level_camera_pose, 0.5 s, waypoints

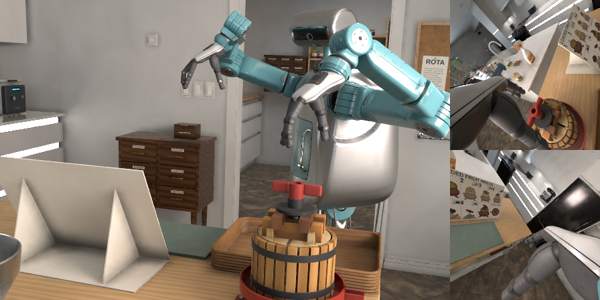R -66 83 1626, 0 100 0, -99 0 -13, 96, tips 15 -12 123, 21 106 124, 4 106 125. L 169 152 1022, 0 100 0, 77 0 63, 96, tips 15 12 123, 21 -104 125, 4 -106 125. Base. Camera 506, 0 18 98, 100 -3 0
R484521656500600500401500487096t500500500i500500500m500500500 L542538505500600500577500563096t500500500i500500500m500500500 B500500500

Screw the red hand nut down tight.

done
